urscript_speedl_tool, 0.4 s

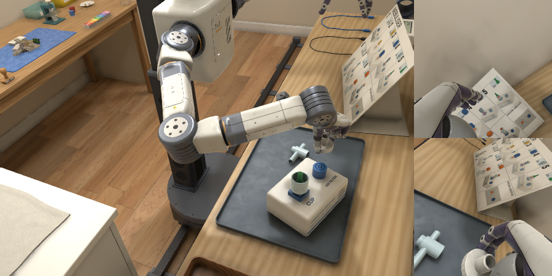R 255 683 743, 0 100 0, 66 0 75, 45, tips 15 16 124, 24 76 125, 6 76 125, -10 42 57, -22 42 51. L 346 425 1004, 0 100 0, -91 0 42, 96, tips 15 12 123, 21 -106 124, 4 -106 125, -13 -107 122, -28 -104 102. Camera 796, -7 65 76, 99 10 0

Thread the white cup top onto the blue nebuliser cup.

speedl(in_tool([-0.010, -0.127, -0.073, 0.00, 0.01, -1.21]), a=5) # right
rq_move(174) # right
set_thumb([0.000, 0.000, 0.000]) # right
set_index([0.000, 0.000, 0.000]) # right
set_middle([0.000, 0.000, 0.000]) # right
set_ring([0.000, 0.000, 0.000]) # right
set_little([0.000, 0.000, 0.000]) # right
speedl(in_tool([0.000, 0.000, 0.000, 0.00, 0.00, 0.00]), a=5) # left
rq_move(0) # left
set_thumb([0.000, 0.000, 0.000]) # left
set_index([0.000, 0.000, 0.000]) # left
set_middle([0.000, 0.000, 0.000]) # left
set_ring([0.000, 0.000, 0.000]) # left
set_little([0.000, 0.000, 0.000]) # left
